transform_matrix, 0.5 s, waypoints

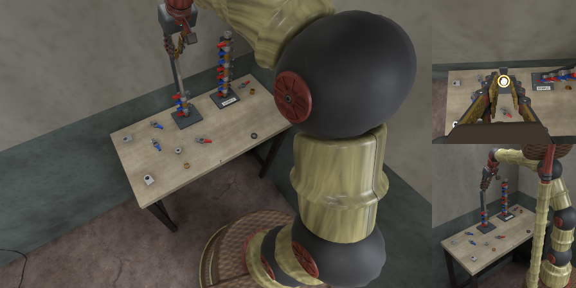R 681 149 1078, 41 13 -90, 29 -96 0, 23. Base. Camera 43 176 1502, 51 -13 -85, -25 -97 0
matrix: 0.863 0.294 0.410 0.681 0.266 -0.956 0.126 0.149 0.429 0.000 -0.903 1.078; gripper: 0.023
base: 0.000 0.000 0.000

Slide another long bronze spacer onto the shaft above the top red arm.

matrix: 0.865 0.286 0.411 0.680 0.255 -0.958 0.129 0.149 0.431 -0.007 -0.902 0.972; gripper: 0.013
